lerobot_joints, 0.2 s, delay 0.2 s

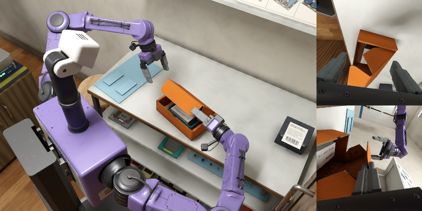R joints 83 68 87 104 19 -66 -20, 479 -125 169, -3 100 0, -46 -2 89, 2. L joints 134 47 60 105 -26 -81 -13, 485 122 190, 6 -39 -92, 99 13 1, 94. Torso joints 665. Base. Camera -122 -623 1131, 40 49 -77, 77 -63 0
{"right_j1.pos": 82.6, "right_j2.pos": 68.4, "right_j3.pos": 87.2, "right_j4.pos": 104.3, "right_j5.pos": 19.0, "right_j6.pos": -65.8, "right_j7.pos": -19.8, "right_grip.pos": 2, "left_j1.pos": 134.0, "left_j2.pos": 47.1, "left_j3.pos": 60.5, "left_j4.pos": 105.0, "left_j5.pos": -25.6, "left_j6.pos": -80.9, "left_j7.pos": -12.5, "left_grip.pos": 100, "t1.pos": 664.7, "forward.pos": 0.0, "left.pos": 0.0, "turn_left.pos": 0.0}

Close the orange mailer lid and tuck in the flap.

{"right_j1.pos": 78.7, "right_j2.pos": 67.4, "right_j3.pos": 90.9, "right_j4.pos": 103.0, "right_j5.pos": 17.2, "right_j6.pos": -65.8, "right_j7.pos": -33.6, "right_grip.pos": 3, "left_j1.pos": 129.6, "left_j2.pos": 30.6, "left_j3.pos": 63.9, "left_j4.pos": 96.1, "left_j5.pos": -22.7, "left_j6.pos": -77.5, "left_j7.pos": -13.6, "left_grip.pos": 100, "t1.pos": 663.7, "forward.pos": 0.0, "left.pos": 0.0, "turn_left.pos": 0.0}
